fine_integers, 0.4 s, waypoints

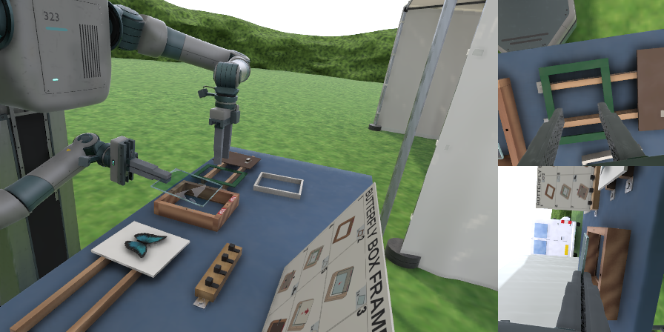R 339 57 71, 99 0 -12, -12 5 -99, 2. L 419 260 81, 0 0 -100, 0 100 0, 52. Base. Camera 769 -613 434, -26 89 -37, 94 32 10
33932,5727,7058,-12634,13227,-11121,192,41930,25951,8112,-32,31410,-16,5164,0,0,0

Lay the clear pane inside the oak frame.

33847,5718,6143,-12646,13315,-11031,12,41929,25957,8113,-32,31408,2,5164,10,-2,3
